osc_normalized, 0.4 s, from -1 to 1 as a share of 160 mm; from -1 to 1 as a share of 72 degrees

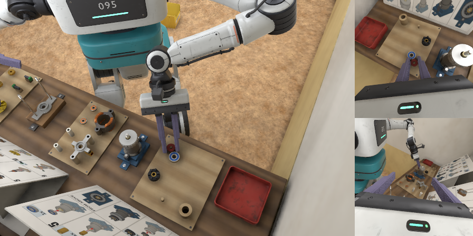R 304 -285 224, 20 91 -36, 98 -17 11, 128. L 467 111 30, 56 -2 -83, -4 -100 0, 25. Camera 842 119 788, -53 3 -85, 14 99 -6

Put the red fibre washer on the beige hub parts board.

[0.000, 0.000, 0.000, 0.000, 0.000, 0.000, -1.00, -0.004, -0.003, -0.005, 0.000, -0.002, 0.001, 0.01]
